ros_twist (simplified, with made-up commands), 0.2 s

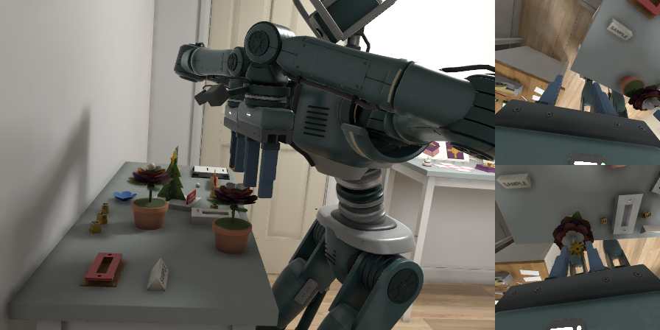R 299 57 186, 0 -1 -100, -2 -100 1, 31. L 339 304 207, 0 1 -100, 4 -100 -1, 55. Base. Camera 564 918 367, -31 -93 -20, -95 30 9

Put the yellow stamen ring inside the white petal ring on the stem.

right_twist: {linear: {x: -0.002, y: 0.033, z: -0.028}, angular: {x: 0.00, y: 0.00, z: 0.00}}
right_gripper: {position: 0.031}
left_twist: {linear: {x: 0.000, y: 0.000, z: 0.000}, angular: {x: 0.00, y: 0.00, z: 0.00}}
left_gripper: {position: 0.055}
cmd_vel: {linear: {x: 0.000, y: 0.000}, angular: {z: 0.00}}
